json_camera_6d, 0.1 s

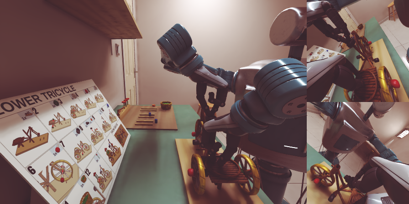R 169 30 422, 5 97 25, 100 -4 -6, 0, tips 15 41 123, 17 51 124, 6 45 63. L 159 142 358, 0 97 26, 49 23 -84, 0, tips 15 -37 124, 16 -57 125, 6 -44 74. Base. Camera 1121, -1 -97 -25
{"right": {"position": [0.169, 0.030, 0.422], "rotation": [0.047, -0.251, 0.967, 0.997, -0.040, -0.059], "gripper": 0.000, "thumb": [0.015, 0.041, 0.123], "index": [0.017, 0.051, 0.124], "middle": [0.006, 0.045, 0.063]}, "left": {"position": [0.159, 0.142, 0.358], "rotation": [0.872, -0.125, 0.473, 0.489, 0.226, -0.842], "gripper": 0.000, "thumb": [0.015, -0.037, 0.124], "index": [0.016, -0.057, 0.125], "middle": [0.006, -0.044, 0.074]}, "base": [0.000, 0.000, 0.000]}

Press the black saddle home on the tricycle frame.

{"right": {"position": [0.168, 0.035, 0.421], "rotation": [0.047, -0.258, 0.965, 0.998, -0.017, -0.053], "gripper": 0.011, "thumb": [0.015, 0.023, 0.125], "index": [0.015, 0.070, 0.126], "middle": [0.006, 0.044, 0.069]}, "left": {"position": [0.158, 0.159, 0.360], "rotation": [0.873, -0.132, 0.469, 0.487, 0.216, -0.846], "gripper": 0.005, "thumb": [0.015, -0.033, 0.125], "index": [0.015, -0.062, 0.127], "middle": [0.006, -0.044, 0.074]}, "base": [0.000, 0.000, 0.000]}
